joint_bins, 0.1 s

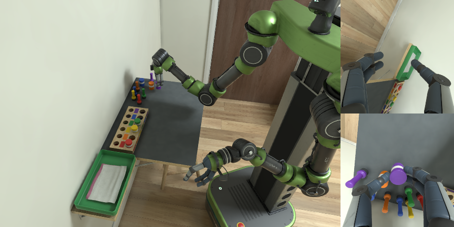R joints 48 24 98 -26 -90 -143, 410 -665 79, 0 0 -100, 4 100 0, 27, tips 0 -22 145, 12 21 147, -12 22 147. L joints -28 -17 139 -41 -46 -146, 499 109 162, 71 0 -71, 71 0 71, 60, tips 0 39 145, 12 -38 146, -12 -38 147. Torso joints 506. Base. Camera 764 595 1045, -24 -68 -69, -95 33 0

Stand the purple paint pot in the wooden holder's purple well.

121 127 132 127 125 129 25 128 128 128 128 128 128 128 128 128 128 128 128 128 128 128 121 128 128 128 128 128 128 128 128 128 128 128 128 128
